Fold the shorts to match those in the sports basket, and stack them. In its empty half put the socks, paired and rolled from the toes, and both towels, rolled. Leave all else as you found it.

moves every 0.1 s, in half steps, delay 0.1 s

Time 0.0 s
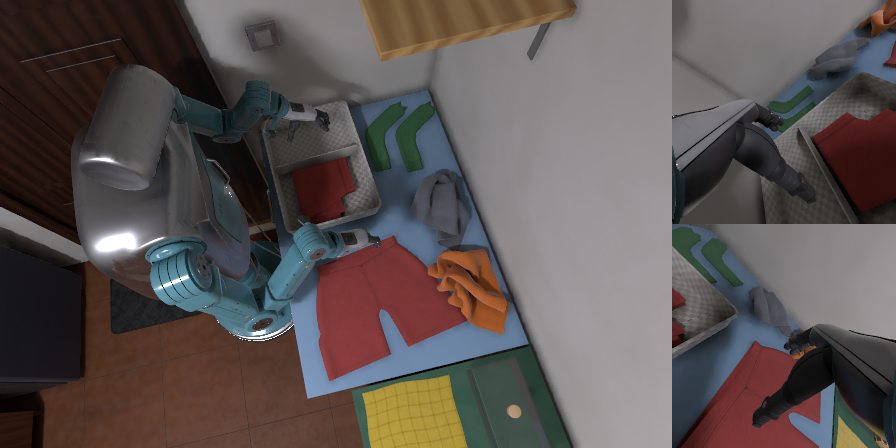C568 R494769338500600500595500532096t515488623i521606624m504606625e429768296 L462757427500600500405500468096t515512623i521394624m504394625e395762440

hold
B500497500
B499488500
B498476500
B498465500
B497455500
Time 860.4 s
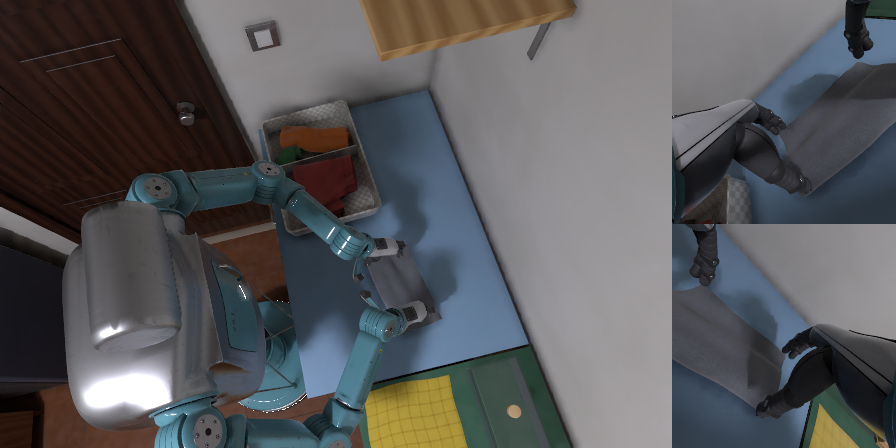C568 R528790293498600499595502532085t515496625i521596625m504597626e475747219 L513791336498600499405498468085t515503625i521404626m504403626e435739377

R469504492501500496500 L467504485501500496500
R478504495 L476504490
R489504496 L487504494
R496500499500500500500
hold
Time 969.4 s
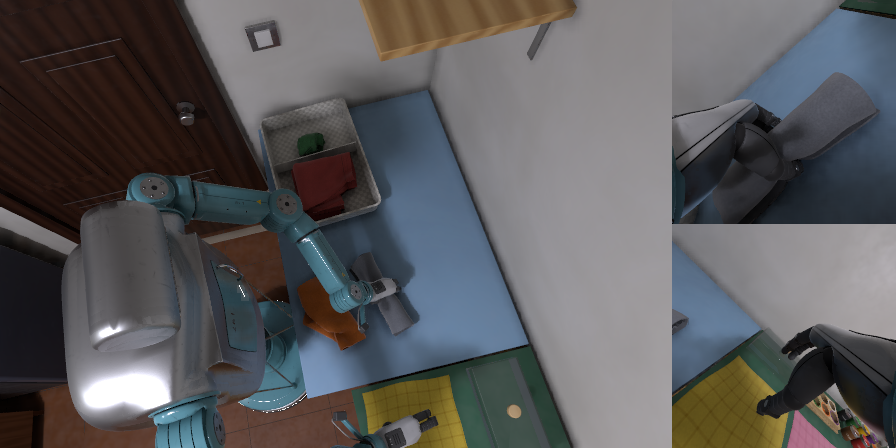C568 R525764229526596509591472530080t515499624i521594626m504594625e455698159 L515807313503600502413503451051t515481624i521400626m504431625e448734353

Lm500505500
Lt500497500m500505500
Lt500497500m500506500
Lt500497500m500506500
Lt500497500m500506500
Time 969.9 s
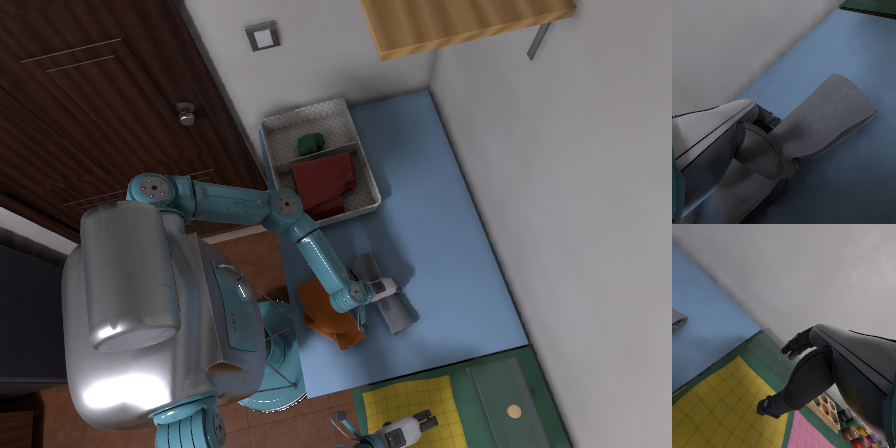C568 R525764229526596509591472530080t515499624i521594626m504594625e455698159 L515807313503600502413503451045t515479625i521400626m504437626e448734353

Lt500496500m500507499
Lm500507499
Lt500496500m500507499
Lt500495500m500505499
Lm500502499
Lt500494500
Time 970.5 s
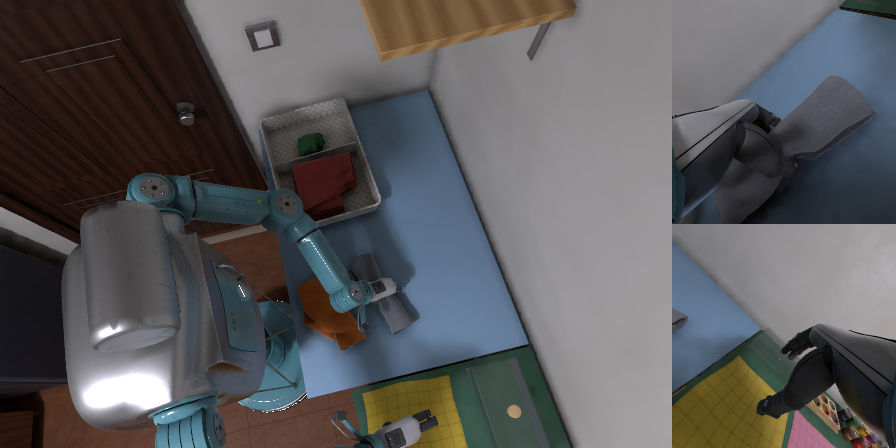C568 R525764229526596509591472530080t515499624i521594626m504594625e455698159 L515807313503600502413503451041t515477625i521400626m504442627e448734353

Lt500491498i500501501m501506498
Lt501482495i500508502m501510496
Lt502473490i500515502m501513494
Lt502476491i500514502m500512494
Lt502482493i500510501m500511495
hold
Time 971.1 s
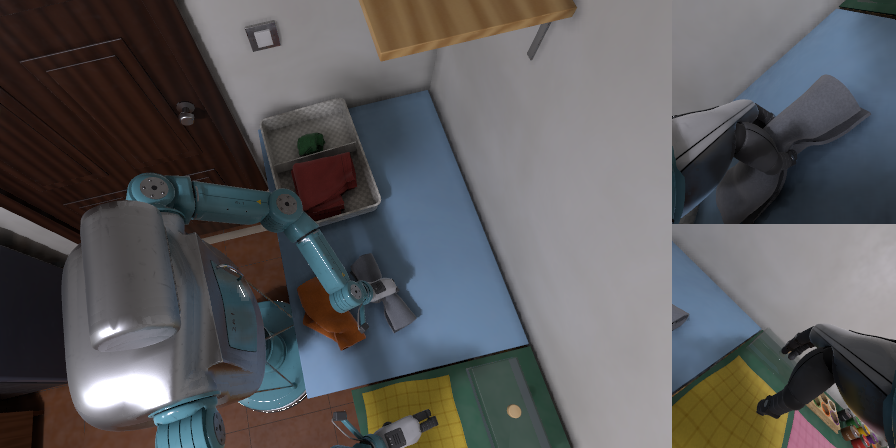C568 R525764229526596509591472530080t515499624i521594626m504594625e455698159 L515807313503600502413503451018t516462621i521415628m503444626e448734353

hold
Lm501512495
Lt502485495i500501500
Li500502500m502513495
Lt502485494
Li500502499m502514494
Lt501485494
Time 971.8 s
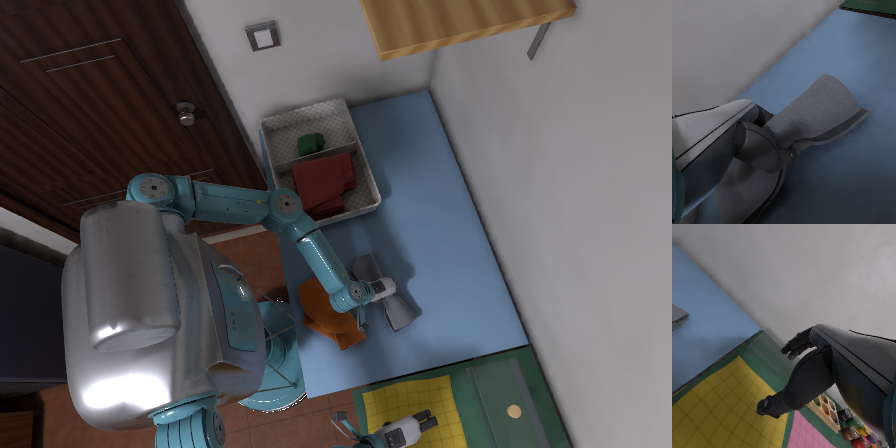C568 R525764229526596509591472530080t515499624i521594626m504594625e455698159 L515807313503600502413503451015t517461622i521418629m505444627e448734353

hold
Lt500484494m499515494
Li500501500
Lm500516493
Lt501484493i500502499m503516493
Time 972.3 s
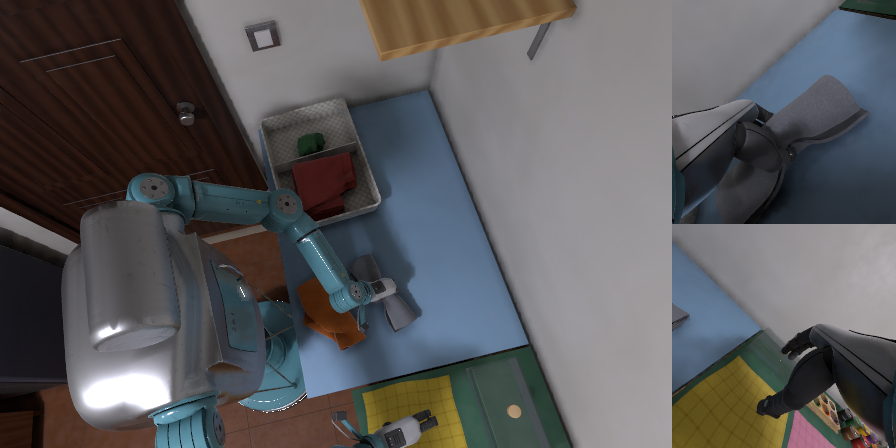C568 R525764229526596509591472530080t515499624i521594626m504594625e455698159 L515807312503600502413503451011t517459621i521420628m501445627e448734353

hold
Lt501477492i500509497m504517493
Lt500477492
R500500500 Li500506498
Lt501479491
